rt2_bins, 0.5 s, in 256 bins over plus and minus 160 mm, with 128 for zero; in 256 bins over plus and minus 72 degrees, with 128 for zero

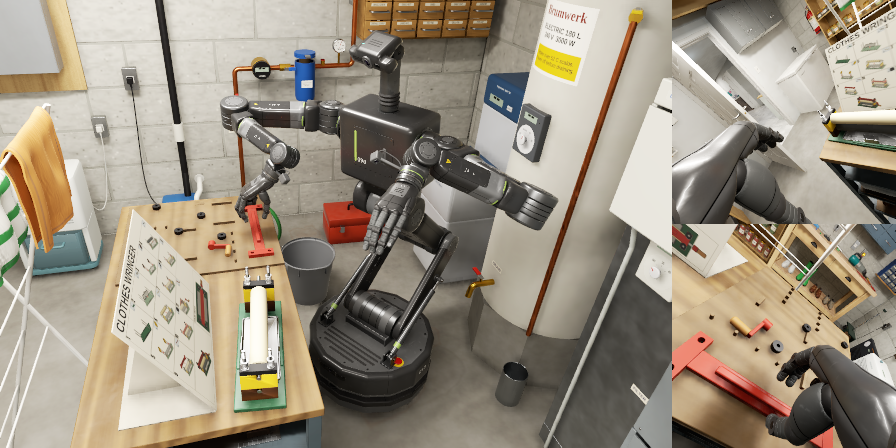R 403 -215 64, 0 0 -100, 83 -56 0, 43, tips 15 18 124, 23 76 126, 6 76 125, -10 40 66, -22 39 59. L 495 330 273, 34 7 -94, -92 -18 -35, 96, tips 15 12 123, 21 -106 124, 4 -106 125, -13 -107 122, -28 -104 102. Base. Camera 1239 829 881, -64 -54 -54, -66 75 3

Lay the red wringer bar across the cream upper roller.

0 128 128 100 128 128 128 170 128 133 128 128 122 128 128 124 128 128 128 128 128 128 128 128 128 128 128 128 128 0 128 128 128 128 128 128 128 128 128 128 128 128 128 128 128 128 128 128
